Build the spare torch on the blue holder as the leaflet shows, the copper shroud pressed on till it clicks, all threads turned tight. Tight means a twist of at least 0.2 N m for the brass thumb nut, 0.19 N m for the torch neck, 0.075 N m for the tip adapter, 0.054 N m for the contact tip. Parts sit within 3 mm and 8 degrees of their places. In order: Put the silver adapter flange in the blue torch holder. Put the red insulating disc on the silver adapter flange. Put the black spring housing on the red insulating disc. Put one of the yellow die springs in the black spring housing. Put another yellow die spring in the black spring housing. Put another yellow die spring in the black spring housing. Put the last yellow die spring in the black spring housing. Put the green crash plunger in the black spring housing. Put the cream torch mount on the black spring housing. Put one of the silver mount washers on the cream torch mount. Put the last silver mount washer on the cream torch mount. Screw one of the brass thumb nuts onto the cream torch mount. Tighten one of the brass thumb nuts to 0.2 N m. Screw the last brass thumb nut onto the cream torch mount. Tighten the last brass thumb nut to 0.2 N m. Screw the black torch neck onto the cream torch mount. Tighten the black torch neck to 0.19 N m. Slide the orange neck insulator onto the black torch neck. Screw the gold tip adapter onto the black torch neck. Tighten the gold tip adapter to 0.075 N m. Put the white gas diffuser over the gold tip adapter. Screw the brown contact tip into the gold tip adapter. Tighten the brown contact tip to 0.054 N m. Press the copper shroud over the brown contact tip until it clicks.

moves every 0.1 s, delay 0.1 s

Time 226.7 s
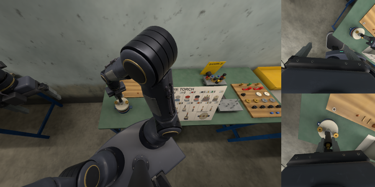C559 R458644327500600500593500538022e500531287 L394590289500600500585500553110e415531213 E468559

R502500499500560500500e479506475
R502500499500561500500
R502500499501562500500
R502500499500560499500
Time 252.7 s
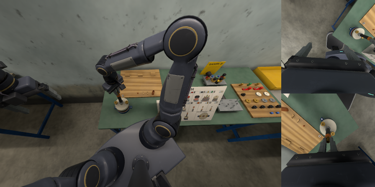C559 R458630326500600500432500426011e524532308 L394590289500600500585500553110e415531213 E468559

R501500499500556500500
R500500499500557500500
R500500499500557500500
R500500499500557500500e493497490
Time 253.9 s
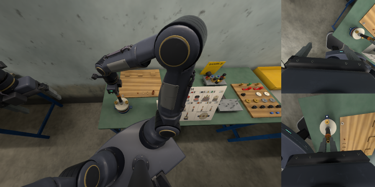C559 R458630326500600500500500600011e518529298 L394590289500600500585500553110e415531213 E468559

R500500499500557500500
R500500499500557501500
R500500499500558501500e490499486
R500501499500558500500
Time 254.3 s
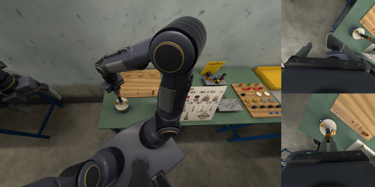C559 R458630326500600500581500558011e515528293 L394590289500600500585500553110e415531213 E468559

R500501499500557500500
R501501499500558500500
R501501499501558500500
R501501499501557500500
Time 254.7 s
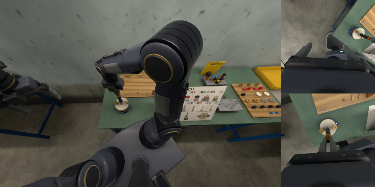C559 R458630327500600500598500478011e510528287 L394590289500600500585500553110e415531214 E468559

R501501499500556500500e483502480
R501501499500557500500
R501501499500558500500
R501501499500558500500
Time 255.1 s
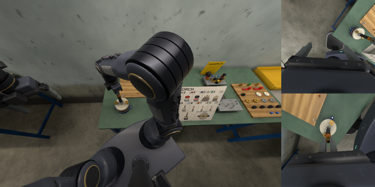C559 R458630327500600500559500419011e504529279 L394591289500600500585500553110e415531214 E468559

R501501499500557500500
R501501499501557500500
R501501499501558500500
R501501499500556500500
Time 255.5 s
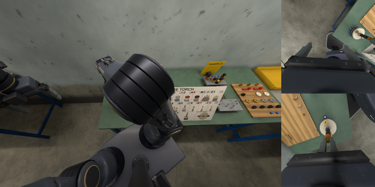C559 R458630327500600500478500402011e495532270 L394591289500600500585500553110e415531214 E468559

R501501499500552500500e466522473
R501501499500546500500e458532468
R501501499500527500500
R501501499500510500500e487511492
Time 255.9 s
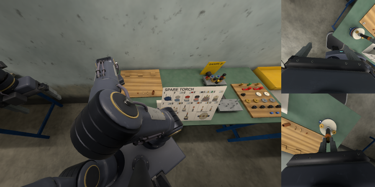C559 R458630327500600500417500444011e482541258 L394591289500600500585500553110e415531214 E468559

hold
hold
R501501499500500500510
R501501499500500500506
hold
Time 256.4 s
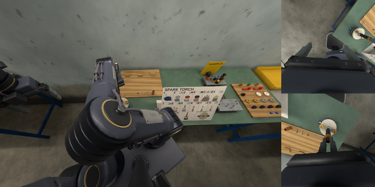C559 R458630327500600500412500452011e479544256 L394591289500600500585500553110e415531214 E468559

hold
hold
hold
R502500500500496500500
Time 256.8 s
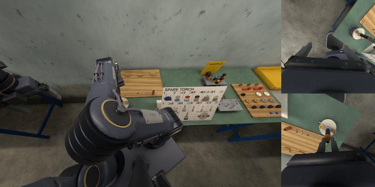C559 R458630327500600500412500452017e479544256 L394591289500600500585500553110e415531214 E468559

R502500500500481500500e498501499
R502500499500465500500
R502500499500452500500
R502499500500445500500
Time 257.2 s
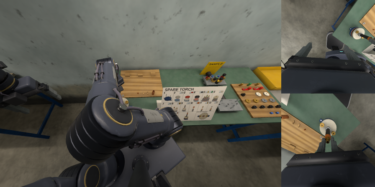C559 R458630327500600500434500425017e480543257 L394591289500600500585500553110e415531214 E468559

R502499500500441500500
R501499500500441500500
R501499500500441500500
R501499499500440500500
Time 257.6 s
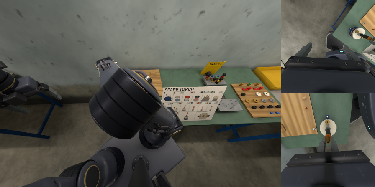C559 R458630327500600500503500400017e490535265 L394591289500600500585500553110e415531213 E468559

R501499499499442500500
R501499499499441500500
R501499500500441500500
R501500500500442500500
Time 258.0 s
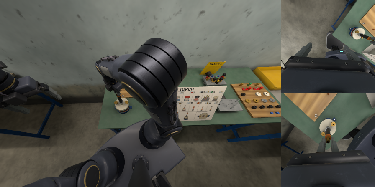C559 R458630326500600500585500447017e501530276 L394591289500600500585500553110e415531213 E468559

R501500499500441500500
R501499499500442500500
R501499499500441500500
R501499500500441500500
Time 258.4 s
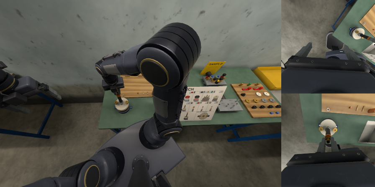C559 R458630326500600500595500530017e509528285 L394591289500600500585500553110e415531213 E468559

R501499500500441500500e510501514
R501500499500442500500
R501500499500442500500
R502499500500441500500
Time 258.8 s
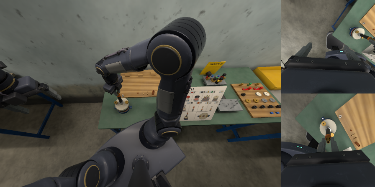C559 R458630326500600500539500592017e514528291 L394590289500600500585500553110e415531213 E468559

R501499500500440500500
R501499499500441500500
R501500499500440500500e504502509
R501500499500442500500
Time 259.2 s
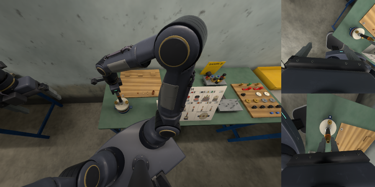C559 R458630327500600500454500589017e518529297 L394590289500600500585500553110e415531213 E468559

R501500499500441500500
R501499499500440500500
R501499500500440500500
R501499499501442500500
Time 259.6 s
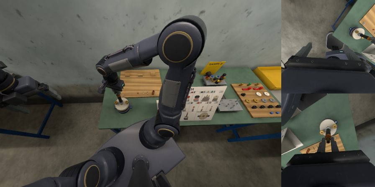C559 R458630326500600500405500532017e520530301 L394590289500600500585500553110e415531213 E468559

R501500499501446500500
R501500499500453500483
R501500500500472500500
R501499500500489500500
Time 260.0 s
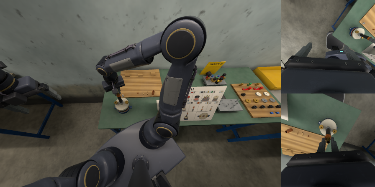C559 R458630326500600500410500457017e522531305 L394590289500600500585500553110e415531213 E468559

hold
hold
hold
hold
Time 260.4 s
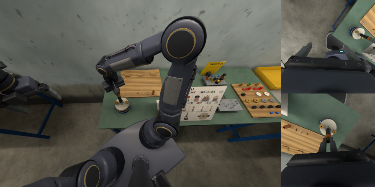C559 R458630327500600500415500448011e522531306 L394590289500600500585500553110e415531213 E468559

hold
R501500499500517500500e496498495
R501500499500535500500
R501500499500547500500
R501500499500553500500
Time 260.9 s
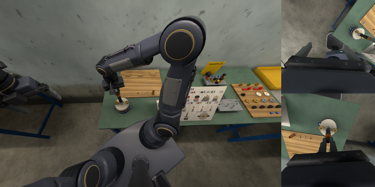C559 R458630327500600500402500478011e521531304 L394591289500600500585500553110e415531213 E468559

R501500499500557500500
R501500499500557500500
R501500499500556500500e493498489
R501500499500556501500
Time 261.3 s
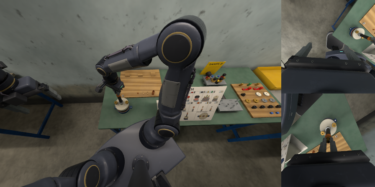C559 R458630327500600500417500556011e519530301 L394591289500600500585500553110e415531213 E468559

R501500499500556500500
R501500499500557500500
R501500499500556500500
R501500499500555500500e491498487
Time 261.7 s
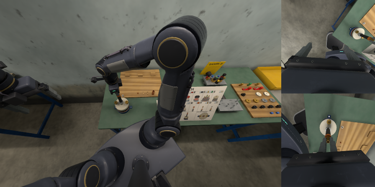C559 R458630326500600500485500599011e517529296 L394590289500600500585500553110e415531213 E468559

R501500499500557500500
R501500499500557500500
R501500499500556500500
R501500499500556500500
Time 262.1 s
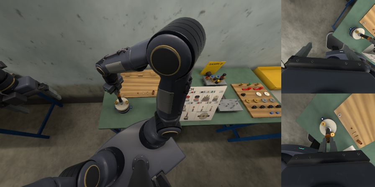C559 R458630326500600500563500578011e513528291 L394590289500600500585500553110e415531213 E468559

R501500499500556500500e486500483
R501500499500556500500
R501500499500557500500
R501500500500556500500
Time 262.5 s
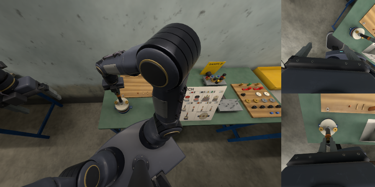C559 R458630326500600500600500506011e508528284 L394591289500600500585500553110e415531213 E468559

R501500500500556500500
R501500499500555500500e480506478
R501500499500557500500
R501500499500557500500
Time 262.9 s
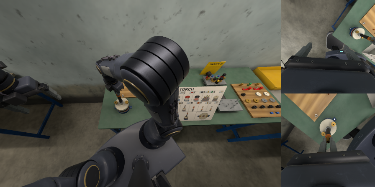C559 R458630326500600500572500431011e502530276 L394590289500600500585500553110e415531213 E468559

R502500499500556500500
R502500499500556500500
R502501499500556499500
R502501499500557499500
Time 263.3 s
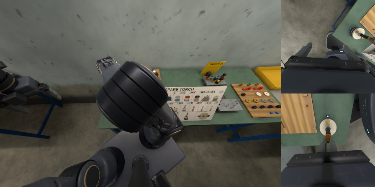C559 R458630327500600500498500400011e493534267 L394590289500600500585500553110e415531213 E468559

R502501499500556500500
R502501499500556500500
R502501499500552499500e470525481
R502501499500545499500e463534478
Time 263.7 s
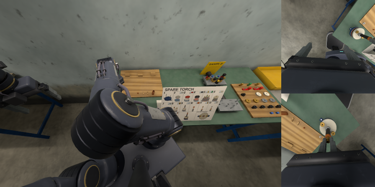C559 R458630327500600500426500433011e483541259 L394590289500600500585500553110e415531213 E468559

R502501499500526500500e473527485
R502501499500509500500
hold
hold
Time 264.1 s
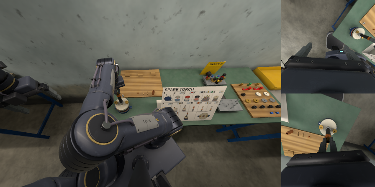C559 R458630327500600500408500461011e473551252 L394591289500600500585500553110e415531213 E468559

R502501499500499500510
R502501499500499500506
hold
hold
R501499500500490500500
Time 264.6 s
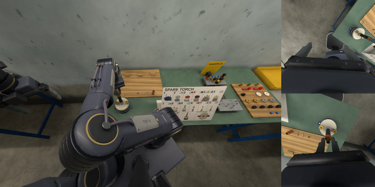C559 R458631327500600500408500460021e473551252 L394591289500600500585500553110e415531213 E468559

R501499500500473500500
R502499500500458500500
R502499500500448500500
R502499500500443500500
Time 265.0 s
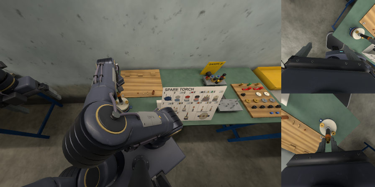C559 R458630327500600500427500431017e477546255 L394591289500600500585500553110e415531214 E468559

R501499500500442500500
R501499499500443500500
R501499499500441500500
R501500500500442500500e522486520
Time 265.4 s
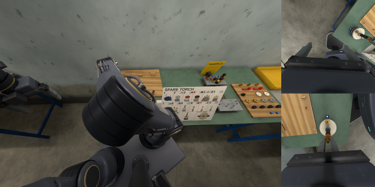C559 R458630327500600500513500401017e488537263 L394591289500600500585500553110e415531213 E468559

R501500500500442500500
R501499500500442500500
R501499499500441500500
R501499499500441500500
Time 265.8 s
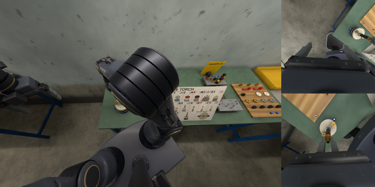C559 R458630327500600500583500445017e497531272 L394591289500600500585500553110e415531213 E468559

R501499499500441500500
R502499500500443500500e516496519
R501499500500442500500
R501500499500442500500
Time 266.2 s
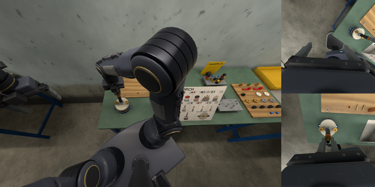C559 R458630327500600500596500527017e506529281 L394591289500600500585500553110e415531213 E468559

R501500499500442500500
R501499499500442500500
R501499500500442500500e509501514
R501499500500443500500
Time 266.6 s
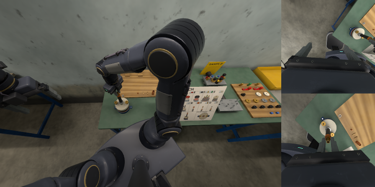C559 R458630326500600500543500590017e512528289 L394591289500600500585500553110e415531213 E468559

R501499499500441500500
R501500499500441500500
R501500499500442500500
R501499499500442500500e505502509
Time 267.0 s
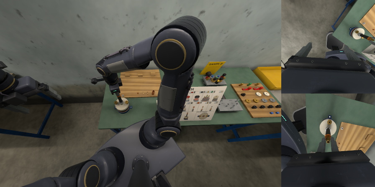C559 R458631327500600500459500591017e516529295 L394591289500600500585500553110e415531213 E468559

R501499499500442500500
R501500499500441500500
R501500500500441500500
R501499500500444500500
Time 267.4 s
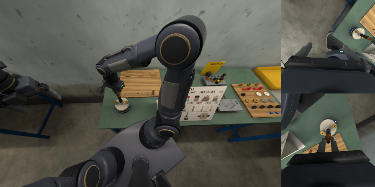C559 R458631326500600500404500529017e518530299 L394590289500600500585500553110e415531213 E468559

R501499500501449500500
R501499499501462501483
R501500499500482500500
R501500499500495500500
